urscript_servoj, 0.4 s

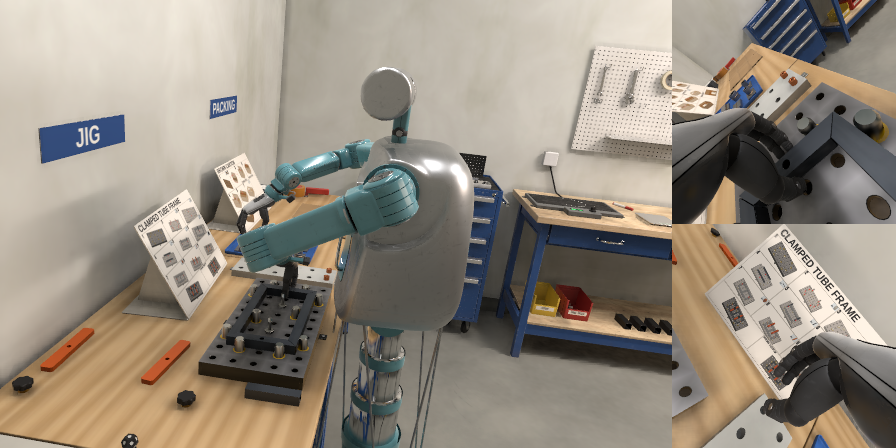R joints 71 71 -87 113 56 -43 34, 462 -300 168, 0 0 -100, 94 35 0, 30, tips 15 24 124, 24 70 125, 7 70 125. L joints 64 1 -102 85 63 -41 -2, 305 -152 56, 0 1 -100, 3 100 1, 38, tips 15 -20 124, 24 -73 126, 6 -73 126. Torso joints 430. Base. Camera 47 1239 733, 9 -95 -30, -99 -12 10
servoj([1.2428, 1.2384, -1.5271, 1.9758, 0.9735, -0.7584, 0.5972]) # right
rq_move(175) # right
set_thumb([0.015, 0.024, 0.124]) # right
set_index([0.024, 0.070, 0.125]) # right
set_middle([0.007, 0.070, 0.125]) # right
servoj([1.1148, 0.0209, -1.7720, 1.4856, 1.0968, -0.7086, -0.0347]) # left
rq_move(155) # left
set_thumb([0.015, -0.020, 0.124]) # left
set_index([0.024, -0.073, 0.126]) # left
set_middle([0.006, -0.073, 0.126]) # left
set_torso([0.430])
set_base([0.000, 0.000, 0.0000])

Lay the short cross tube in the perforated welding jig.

servoj([1.2430, 1.2378, -1.5269, 1.9761, 0.9730, -0.7592, 0.5979]) # right
servoj([1.1952, 0.0797, -1.7110, 1.6380, 1.1313, -0.7983, 0.0267]) # left
set_base([0.000, 0.000, -0.0001])
